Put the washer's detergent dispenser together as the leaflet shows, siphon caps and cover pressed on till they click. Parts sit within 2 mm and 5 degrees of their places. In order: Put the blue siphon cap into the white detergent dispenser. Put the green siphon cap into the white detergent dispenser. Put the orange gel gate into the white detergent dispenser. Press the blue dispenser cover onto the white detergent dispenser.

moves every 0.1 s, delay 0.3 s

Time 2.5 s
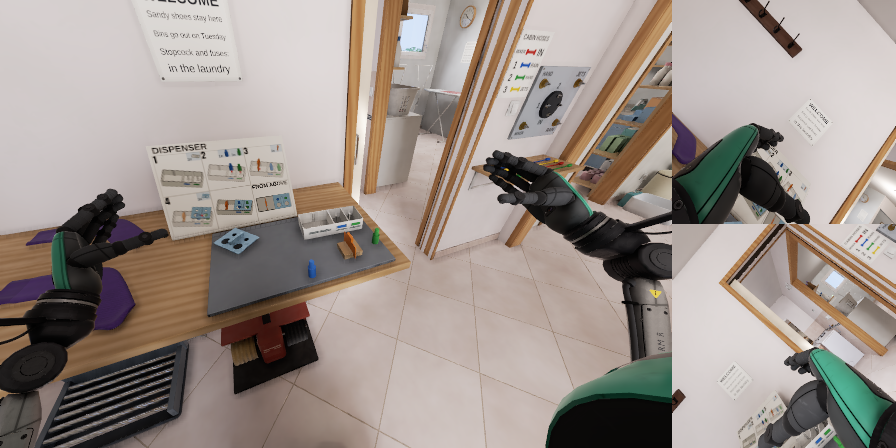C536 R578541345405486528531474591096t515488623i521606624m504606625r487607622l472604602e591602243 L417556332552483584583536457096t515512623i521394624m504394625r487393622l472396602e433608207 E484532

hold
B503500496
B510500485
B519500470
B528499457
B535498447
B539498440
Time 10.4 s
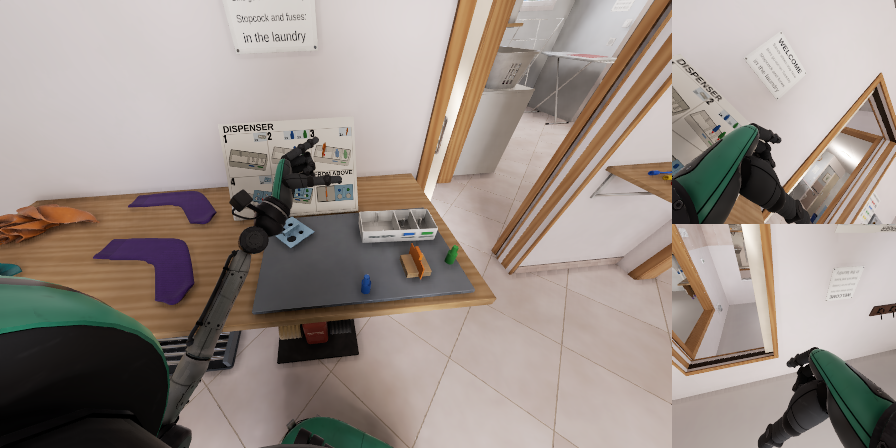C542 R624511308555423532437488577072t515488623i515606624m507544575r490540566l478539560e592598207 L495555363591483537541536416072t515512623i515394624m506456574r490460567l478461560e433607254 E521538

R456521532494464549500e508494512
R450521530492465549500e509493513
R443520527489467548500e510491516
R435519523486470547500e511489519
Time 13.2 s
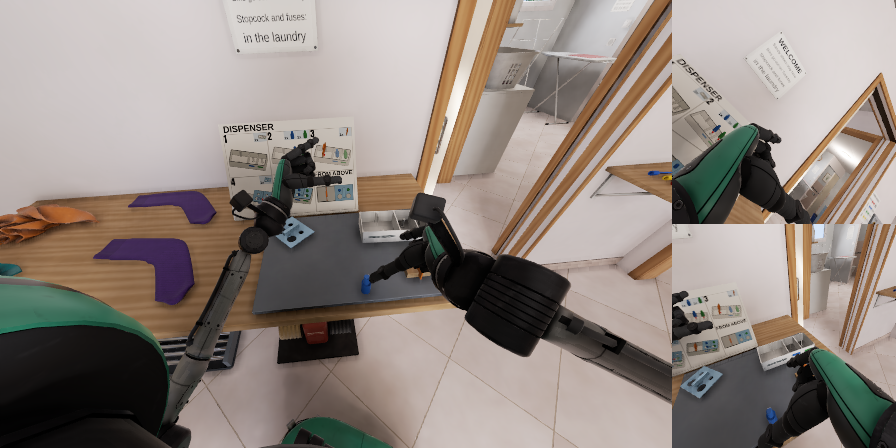C542 R526579318447575540560500580072t515488623i515606624m507544575r490540566l478539560e609572242 L495555363591483537541536416072t515512623i515394624m506456574r490460567l478461560e433607254 E521538

R494519504t500506502i500494502
R491529507t500511501i500489501
R490534508t500515501i500485501
R490532507i500489500
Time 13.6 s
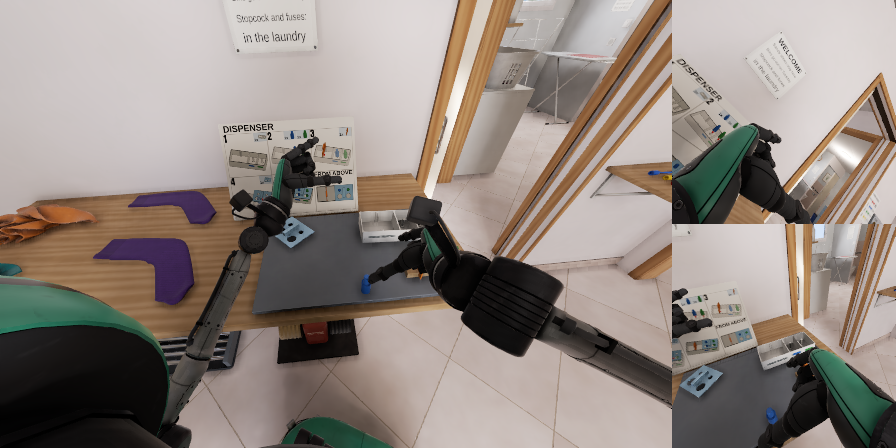C542 R525582318447575540560500580070t515489623i515604624m507544575r490540566l478539560e608572242 L495555363591483537541536416072t515512623i515394624m506456574r490460567l478461560e433607254 E521538

R492526505500500500500t500510500i500490500e493508501
R495517504t500511500i500488500e496503502
R497510503t500512500i500489500
R499504501t500510500i500489500
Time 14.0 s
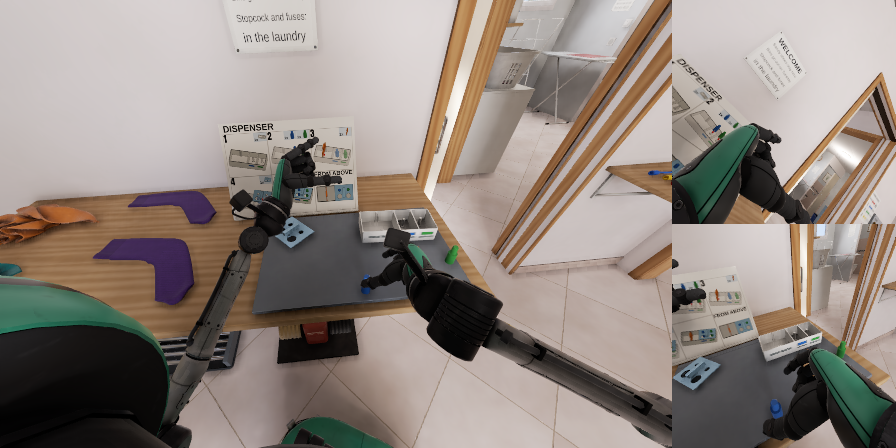C542 R521595321447575540560500580047t515504625i515589626m507544575r490540566l478539560e604578241 L495555363591483537541536416072t515512623i515394624m506456574r490460567l478461560e433607254 E521538

R499502500t500509500i500489500
Rt500509500i500495500
Rt500501500
Rt501508498i501489498m500500498r500500499l501500499
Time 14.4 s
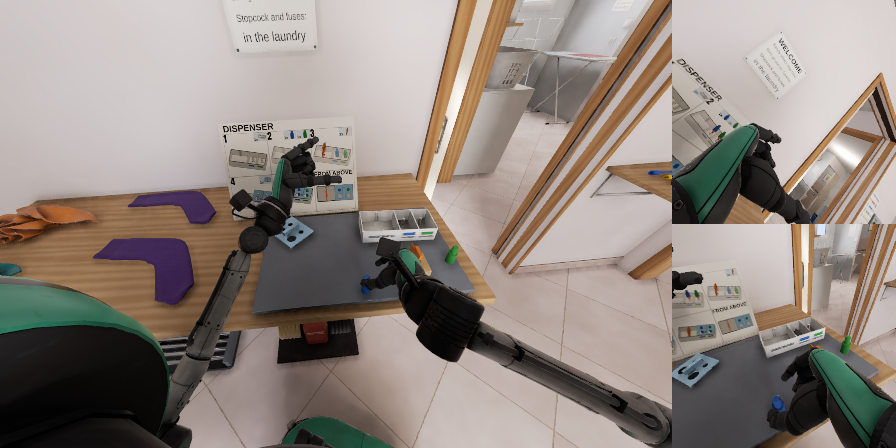C542 R520599322447575540560500580026t515517625i515574626m507544575r490540566l478539560e603579241 L495555363591483537541536416072t515512623i515394624m506456574r490460567l478461560e433607254 E521538

Rt500502500i500497500m499500500r499500500l501500500
Rt500506499i500495499m499500500l500500499
Rt500514497i501489497m500500498r500501498l500500498
R500501500t499500500i499503500m501500500r500500501l500499500
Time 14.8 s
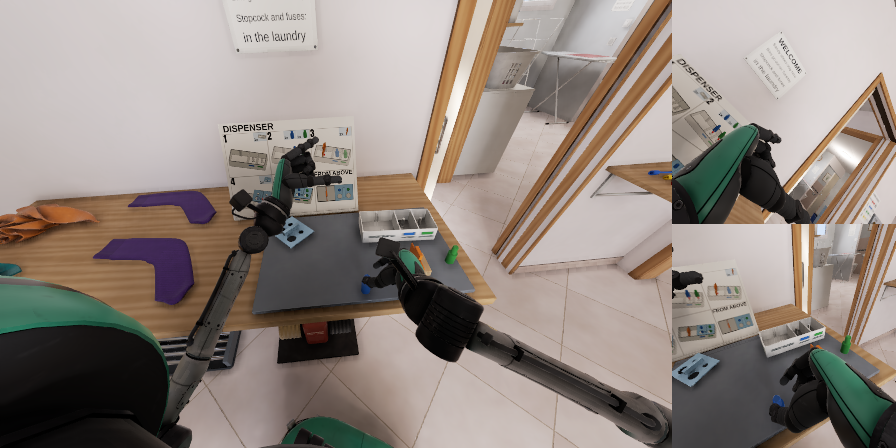C542 R520599322447575540560500580014t516525624i516565625m507544574r490540566l479539560e603579241 L495555363591483537541536416072t515512623i515394624m506456574r490460567l478461560e433607254 E521538

R498506502500499499500m500500501r500500501l500500501
R496511504
R496514504500499499500t500497501
R498514502
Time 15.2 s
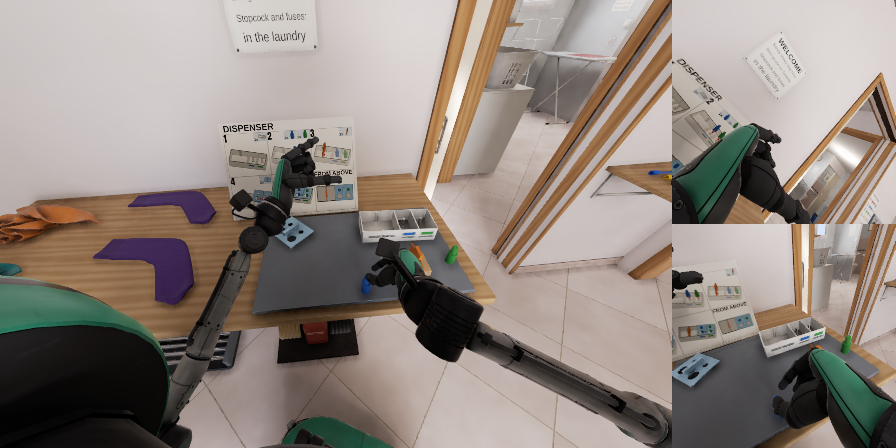C542 R520599323447575540560500580006t515531623i516562624m507544573r490540565l479539559e603579241 L495555363591483537541536416072t515512623i515394624m506456574r490460567l478461560e433607254 E521538

R499511500
R500507500
hold
hold
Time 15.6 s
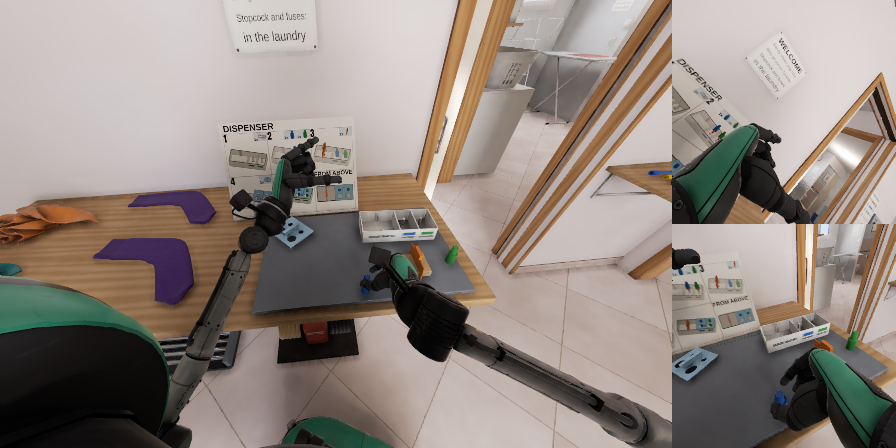C542 R518605324447576539559499581014t514526625i515567625m506544574r490540566l478539560e602581241 L495555363591483537541536416072t515512623i515394624m506456574r490460567l478461560e433607254 E521538

Rt501505500i500499501
Rt500507500i500496501
Ri500495500
Rt500505500i501493500
Rt500505500i500493500
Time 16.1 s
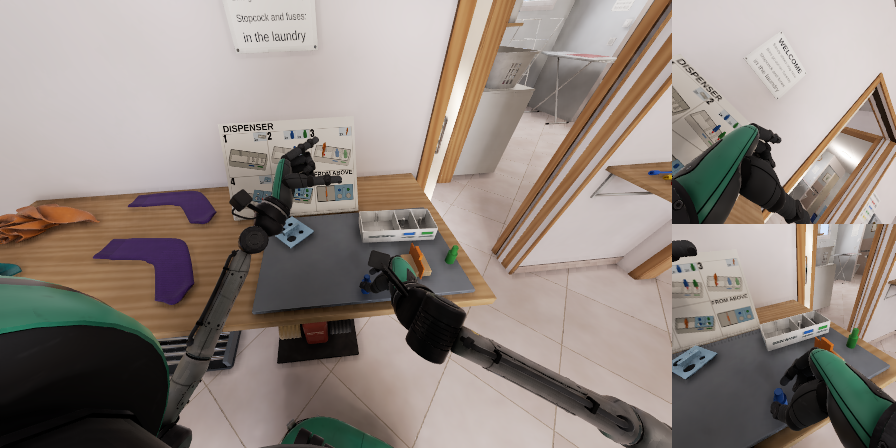C542 R518606324447576539559499581013t515527625i515567625m506544574r490540566l478539560e601582240 L495555363591483537541536416072t515512623i515394624m506456574r490460567l478461560e433607254 E521538

Rt500505500i500494500
Rt500502499i500496499
Rt501506497i501493497m500500499r500500499l501500499
Rt501511496i502489496m500500497r500500497l501500497
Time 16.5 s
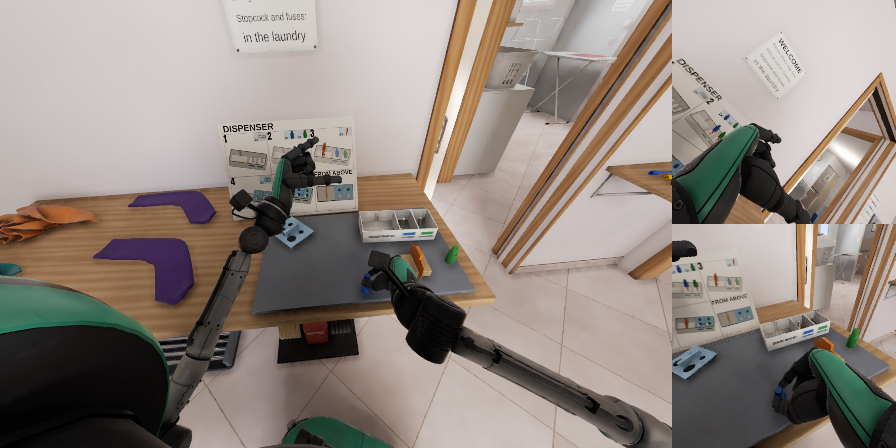C542 R518606324447576539559499581003t515534625i516561626m506544574r490540566l478539560e601582240 L495555363591483537541536416072t515512623i515394624m506456574r490460567l478461560e433607254 E521538

Rt501513496i502488496
Ri502489496m500500497r500500497l501500497
Rm500500497r500500497
Rm500500497l501500498
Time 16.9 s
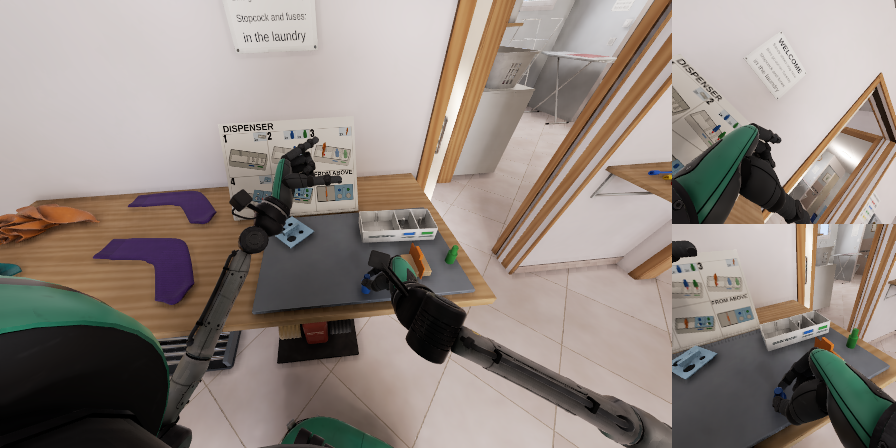C542 R518606324447576539559499581002t515534624i516558626m506544573r490540565l479539559e601582240 L495555363591483537541536416072t515512623i515394624m506456574r490460567l478461560e433607254 E521538

Rt502512496m500500497r500500497l500500498
hold
R500499500t502511497m500500497r500501497l500500498
R500493500500499500500t501510497i501490497m500500497l500501498
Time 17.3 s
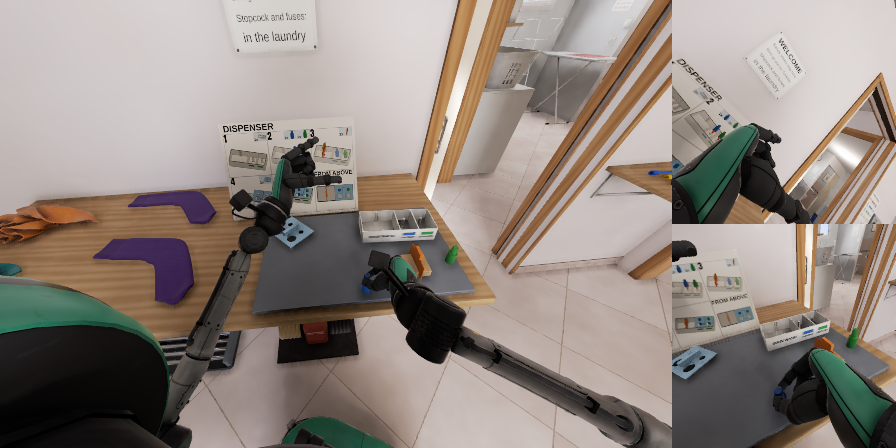C542 R518606324447576539559499581001t515535624i516558625m506544569r490540561l479539555e601582240 L495555363591483537541536416072t515512623i515394624m506456574r490460567l478461560e433607254 E521538

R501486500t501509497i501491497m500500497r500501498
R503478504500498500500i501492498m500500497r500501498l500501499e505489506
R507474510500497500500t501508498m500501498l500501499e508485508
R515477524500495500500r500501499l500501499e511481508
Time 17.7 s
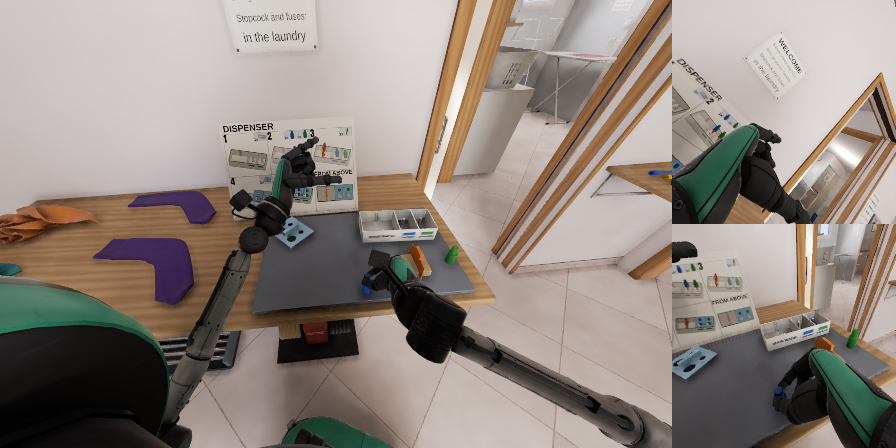C542 R518605324447576539558499581001t515535624i516558625m506544566r490541558l478540553e601581241 L495555363591483537541536416072t515512623i515394624m506456574r490460567l478461560e433607254 E521538

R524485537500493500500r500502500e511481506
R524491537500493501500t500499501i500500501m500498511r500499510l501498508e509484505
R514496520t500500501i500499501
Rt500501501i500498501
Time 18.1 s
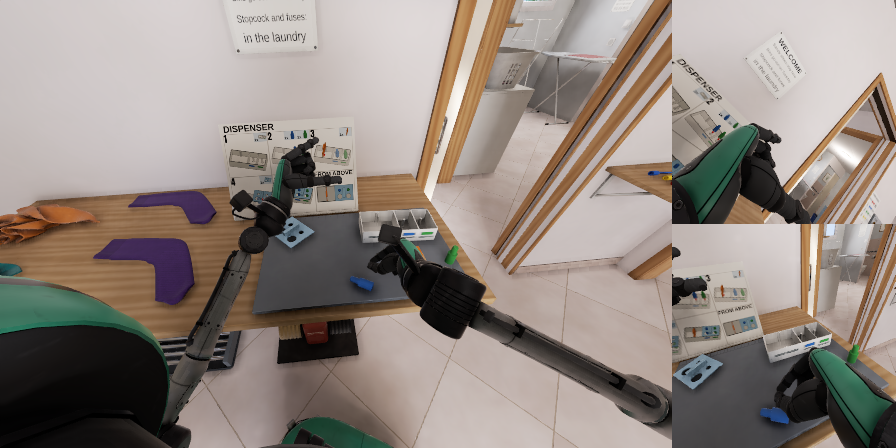C542 R521596329446576536555499584000t515541623i517553624m506545563r490542556l478541551e604576244 L495555363591483537541536416072t515512623i515394624m506456574r490460567l478461560e433607254 E521538

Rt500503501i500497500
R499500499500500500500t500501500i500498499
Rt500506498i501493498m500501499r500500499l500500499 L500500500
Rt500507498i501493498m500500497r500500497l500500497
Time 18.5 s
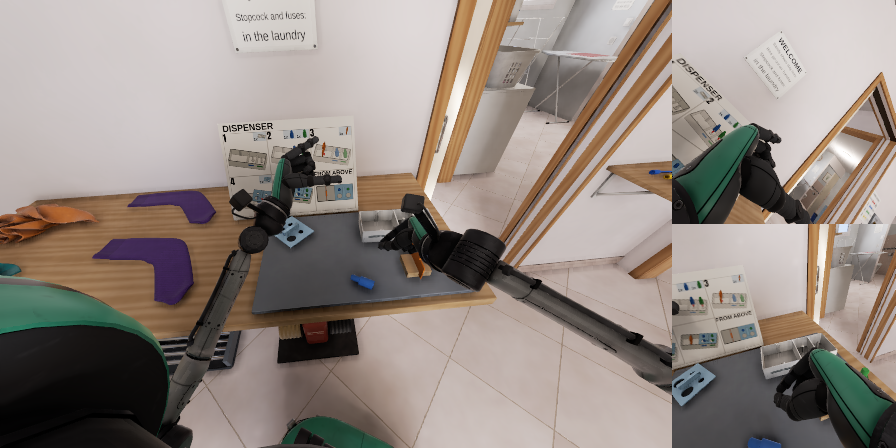C542 R527593338443575532549500587000t515540624i516553626m506543574r490540566l479539559e607571244 L495555363591483537540536416072t515512623i515394624m506456574r490460567l478461560e433607254 E521538

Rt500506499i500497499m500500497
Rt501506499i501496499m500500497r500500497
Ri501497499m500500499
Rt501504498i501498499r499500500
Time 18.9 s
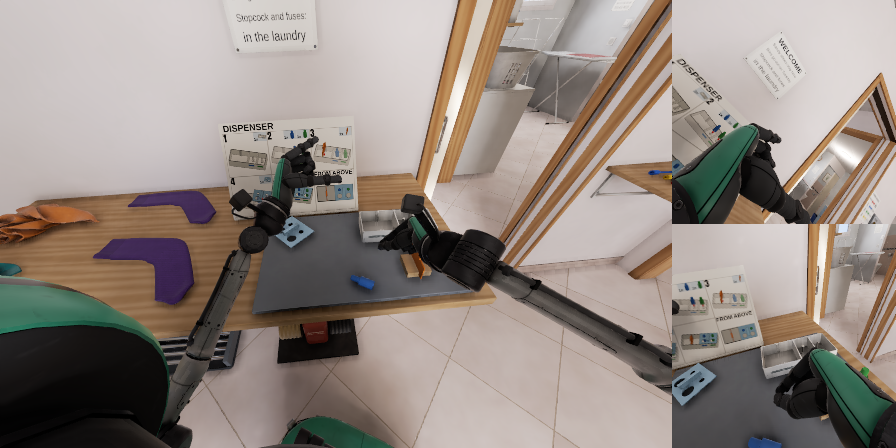C542 R527594338443575532549500587000t515539625i517550625m506544573r490541565l479539558e607571245 L495555363591483537541536416072t515512623i515394624m506456574r490460567l478461560e433607254 E521538

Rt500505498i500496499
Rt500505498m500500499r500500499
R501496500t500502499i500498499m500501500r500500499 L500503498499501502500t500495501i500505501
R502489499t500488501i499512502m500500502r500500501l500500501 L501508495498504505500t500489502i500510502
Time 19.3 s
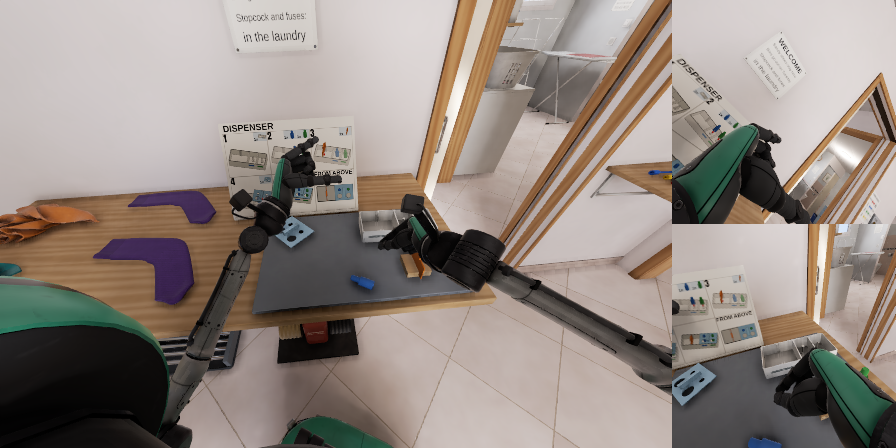C542 R527594338443575532549500587000t515541625i517552626m506543570r490540562l479539556e607571245 L495555363591483537541536416072t515512623i515394624m506456574r490460567l478461560e433607254 E521538

R507483497t501475501i499528501m500500504r500500502l500500502 L502513491497506508500t500488501i500512501
R514479495500499500500t500470500i499530500r500500502 L502518488497508511500t500488500i500513500
R526481492501497501500i499521498m500500502r500500502l501500502 L502521486496509513500t500490500i500511500
R538485488501495502500r500500502 L503523485495511514500t500489500i500512500
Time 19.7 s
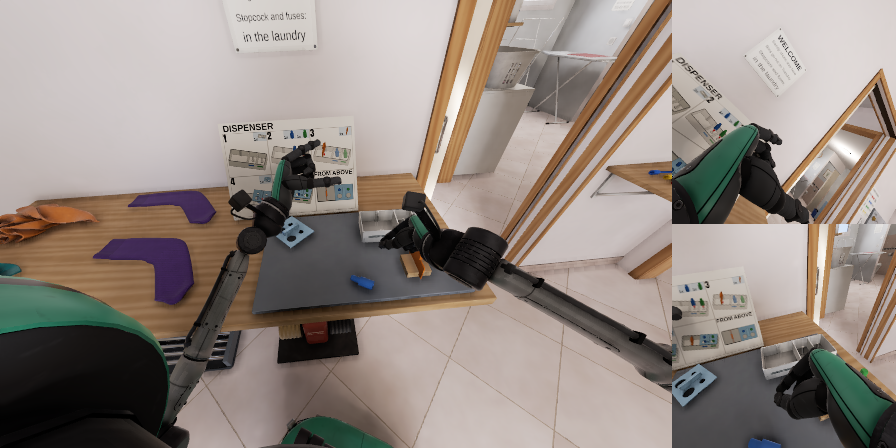C542 R528592338443575532549500587000t515540624i516552626m506544570r490540562l479539556e607571245 L495556363592485536539536415067t515509624i515398625m506456574r490460567l478461560e431606253 E521538

R546491486501494503500i500503499e529478458 L504523485495511514500t500488500i500512500
R550493485501494503500i500500499e526474455 L505523485495511514500t500490500i500512500
R551494485501494503500i500499500 L504524485495511514500t500491500i500512500
R550494485501494502500t500501500 L504524485495511515500t500491500i500505500
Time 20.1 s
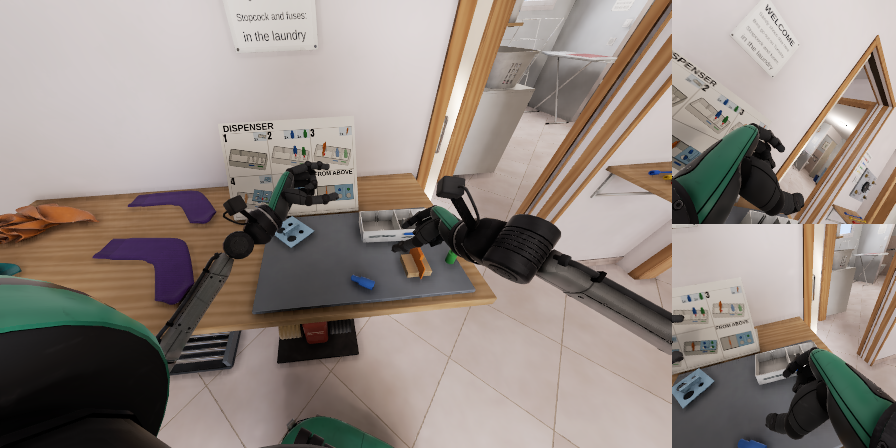C542 R538584334441574531546500589039t515510625i515584626m506543574r490540565l479539559e615566237 L496566356597505523520536409041t515492625i515416626m506456574r490460567l478461560e417601253 E521538

R550494486501494502500 L504525486495510515500t500495500i500502500
R550494486501494503500 L504524486496510514500t501493499i501510498m500500499r500500499l501500499
R551494486501494503500 L504524486495511514500t500499500i500503500m499500500
R551494485501494503500 L505524485495511515500t500496499i500503499
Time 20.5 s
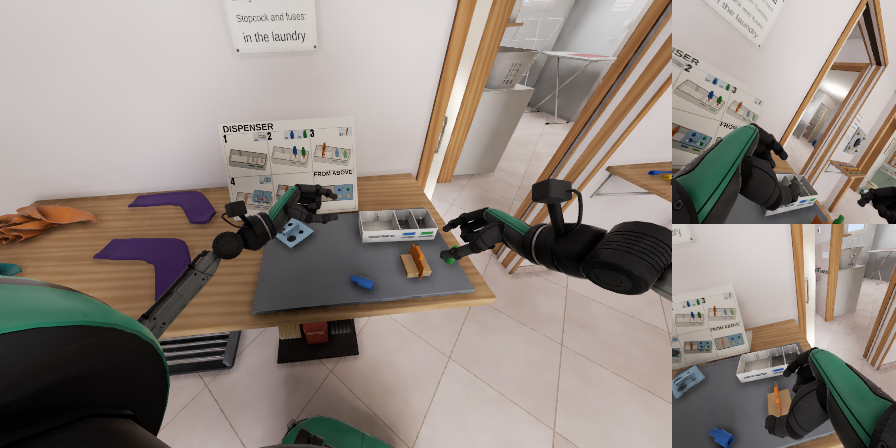C542 R559582328435572527538500592040t515509624i515584625m506543574r490540566l479539559e623555218 L498577350596526507498531405022t515480625i516430626m506456574r490460567l478461560e406594255 E521538

R551494485501494503500 L505524486495511515500t501486497i501511497m500500498r500500498l500500498
R550495486500493503500 L505524486495511514500t499499500i499498500m501500500r500500501l500500501
R546494487501493502500 L505525486495510514500t499503501r500500501l500500501
R540494488501494502500 L506526486495510514500
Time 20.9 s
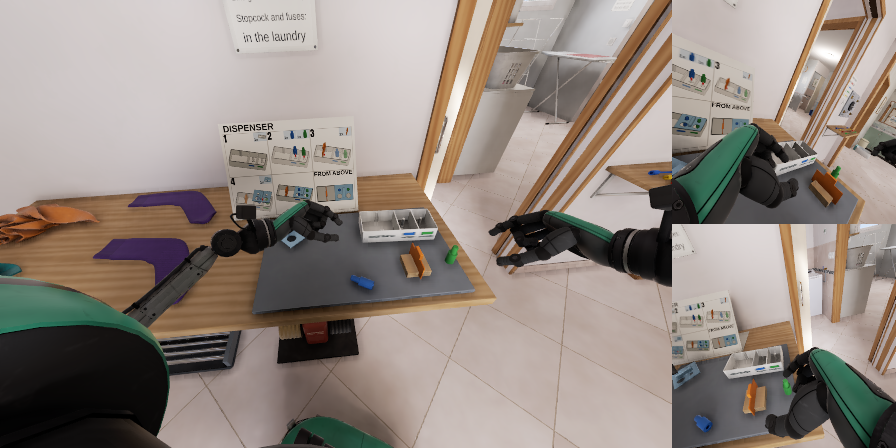C542 R580579321431569522530500595039t515509624i515584625m506543574r490540566l479539559e626547204 L500588343589545490478522405015t515475624i516435625m506456574r490460566l479461559e400588259 E521538

R532496490501496502500 L508525488496509512500
R524497493501497502500 L509524491497508510500
R515498495 L509520494498506507500
R507499498500499500500 L507513496499503505500
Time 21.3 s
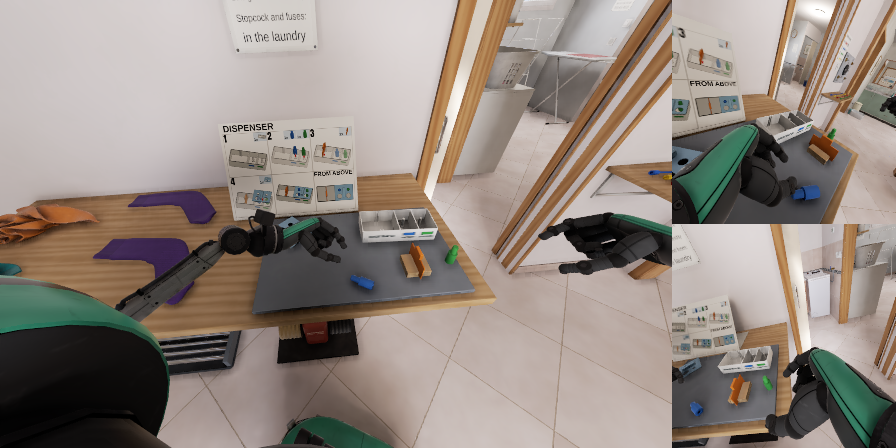C542 R599577315427566517522500598039t515509624i515584625m506543574r490540566l479539559e625544199 L501600336575561474461508408013t515473624i515434625m507456574r490460566l479461560e397584266 E521538

L504507498
L501503499500501501500
L500501500
hold
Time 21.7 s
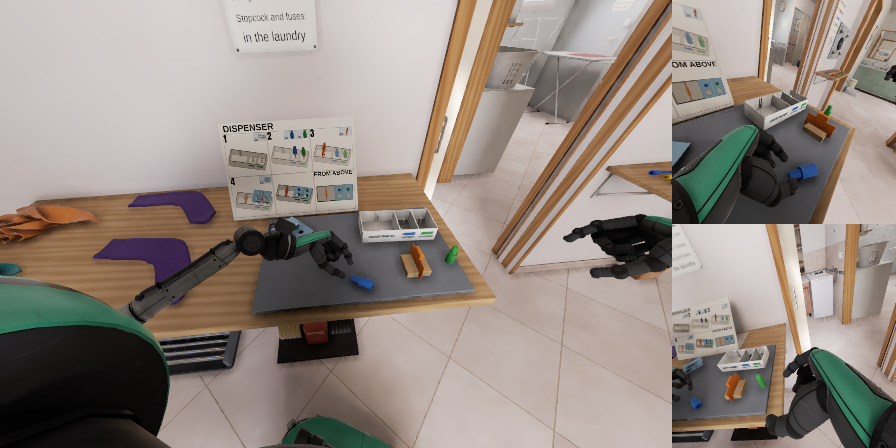C542 R606576313425565515519499598039t515509624i515584625m506543574r490540566l479539559e625544198 L504608333565568466453501412014t515474624i515433625m507456574r490460566l479461560e399584270 E521538

hold
hold
L506503499500498500500
L512507498500496500500
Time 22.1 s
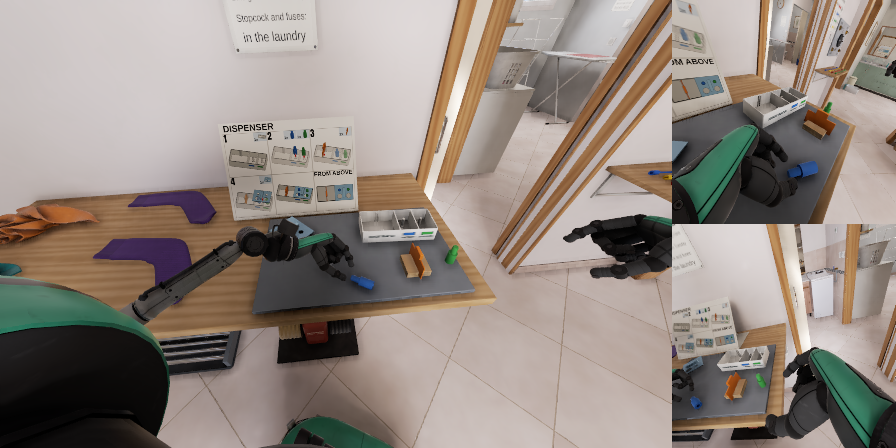C542 R606576313425565515519499598039t515509624i515584625m506543574r490540566l479539559e625544198 L505609333564568465452500412014t515474624i515433625m507456574r490460566l479461560e400584271 E521538

L511511498500496500500
L506513499
L502512499
L501508499
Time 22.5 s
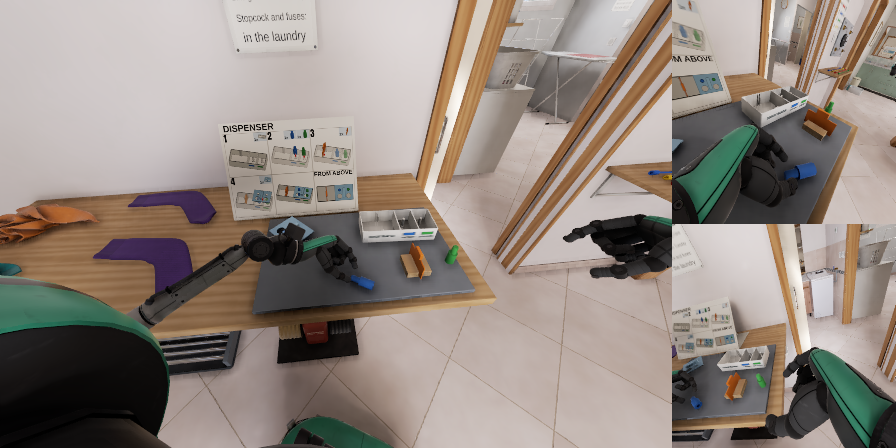C542 R606576313425565515519499598039t515509624i515584625m506543574r490540566l479539559e625544198 L508611332565568467455500411014t515474624i515433625m507456574r490460566l479461560e401586271 E521538

hold
hold
Lt500496500i500501501
Lt500494500i500503501
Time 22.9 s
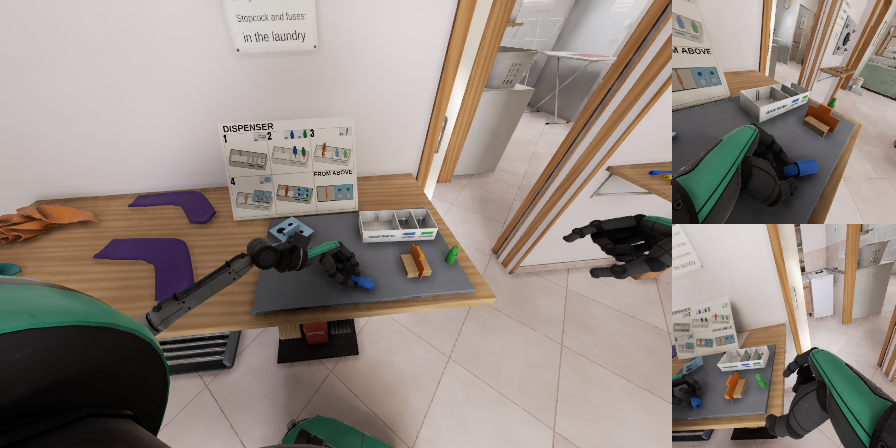C542 R606576313425565515519499598039t515509624i515584625m506543574r490540566l479539559e625544198 L509616332566568468456500410014t515474624i515433625m507456574r490460566l479461560e403588269 E521538

Lt500494500i500505500
Lt500495500i500507500
Lt500496500i500506500
Lt500496500i501506500
Lt500499499i500503499
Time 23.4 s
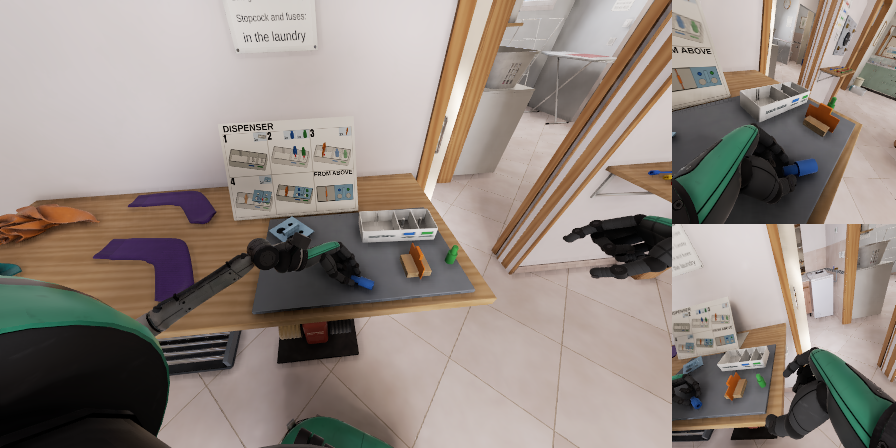C542 R606576313425565515519499598039t515509624i515584625m506543574r490540566l479539559e625544198 L509616332566568468456500410008t515469624i515436626m507456574r490460566l479461560e403588269 E521538

Lt501495498i501506498r500500499l500500499
Lt501490497i502510497m500500497r500500497l500500497
Lt501488496i502511496
Li502511496m500500497r500500497l501500497
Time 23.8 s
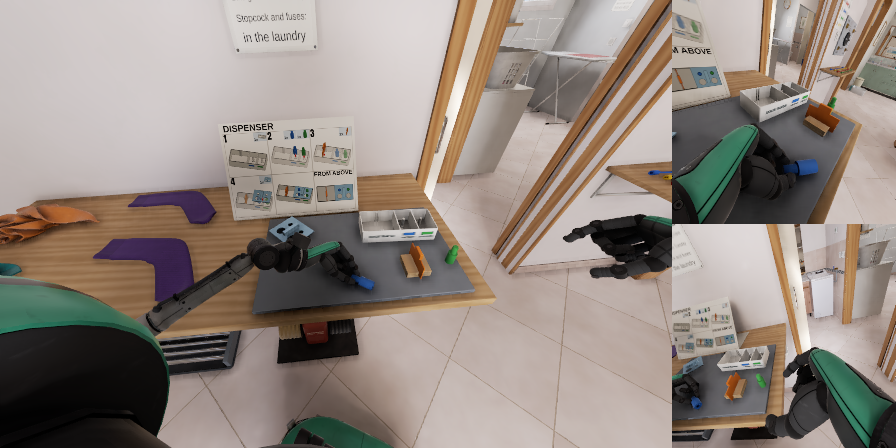C542 R606576313425565515519499598039t515509624i515584625m506543574r490540566l479539559e625544198 L509616332566568468456500410003t515467625i516441626m507456574r490460566l479461560e403588269 E521538

Lt501488496m500500497r500500497
Lm500500497r500500497l501499498
Li501512496m500500497r500500497l500500498
hold
